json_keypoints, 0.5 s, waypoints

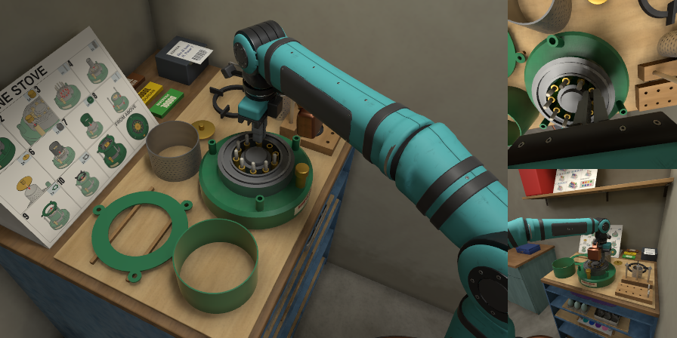R 494 -443 136, 0 0 -100, -25 -97 0, 6. Camera 366 248 827, 13 -64 -75, -98 -20 0
{"arm": {"points": [493.5, -443.0, 255.7, 497.1, -430.0, 135.7, 490.4, -455.5, 135.6]}}

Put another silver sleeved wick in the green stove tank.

{"arm": {"points": [493.6, -443.3, 252.5, 498.6, -425.0, 132.6, 489.2, -461.2, 132.5]}}
